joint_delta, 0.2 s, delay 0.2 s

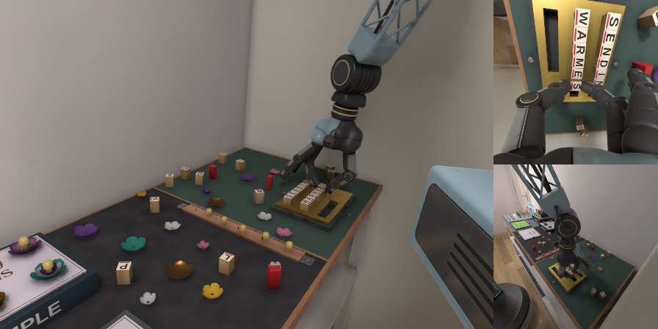R joints -7 48 14 107 -13 24 -35, 677 224 50, 3 10 -99, 45 89 10, 14, tips 0 -19 175, 30 99 175, 0 17 177, -30 98 175. Torso joints 586. Base. Camera -102 374 394, 93 6 -37, 9 -99 6

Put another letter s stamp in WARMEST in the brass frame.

R471505479486494527519487t500516493i500500500m500474488r500500500 B500500500
